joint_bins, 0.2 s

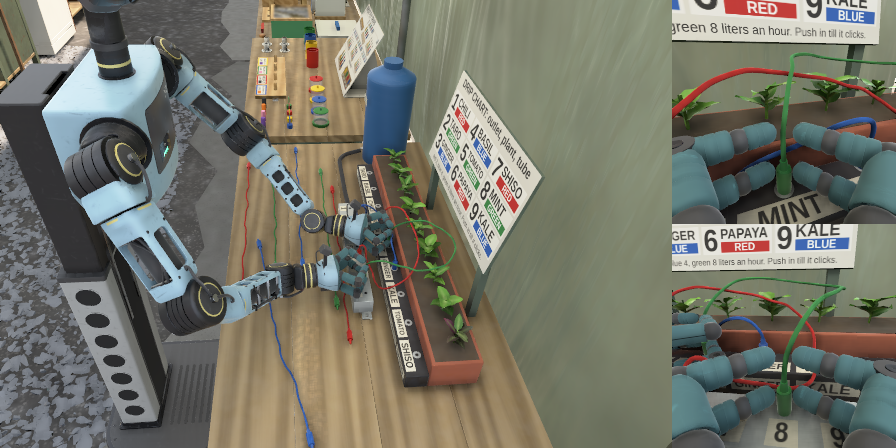R joints 28 28 -79 80 109 58 32, 567 -108 78, 100 9 0, 9 -100 0, 11, tips 19 -14 108, 19 14 108, -19 15 108, -19 -15 108. L joints 42 9 -84 49 101 43 49, 652 12 80, 95 -30 -1, -30 -95 -2, 11, tips 19 14 108, 19 -13 108, -19 -15 108, -19 15 108. Torso joints 790. Base. Camera 376 -958 926, 9 77 -63, 100 -9 3

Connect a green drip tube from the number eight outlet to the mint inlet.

128 128 128 128 128 128 128 45 128 128 128 128 127 128 128 128 128 128 127 128 128 128 128 127 128 128 128 45 128 128 128 128 129 128 128 128 128 128 128 128 128 128 128 128
